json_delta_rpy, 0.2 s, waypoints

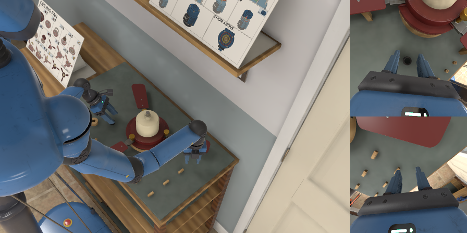R 580 -240 887, 1 0 -100, 79 -62 1, 38. L 463 191 860, 36 -44 -83, -77 -64 0, 47. Base. Camera -131 -797 2284, 45 44 -78, 75 -66 6

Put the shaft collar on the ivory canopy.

{"right": {"position": {"x": 0.0, "y": -0.1, "z": 0.3}, "rotation": {"roll": 0.2, "pitch": 0.3, "yaw": 0.3}}, "left": {"position": {"x": -1.7, "y": 1.2, "z": -6.4}, "rotation": {"roll": 0.1, "pitch": 0.4, "yaw": 0.6}}, "base": {"forward": -0.1, "left": -0.1, "turn_left": 0.0}}
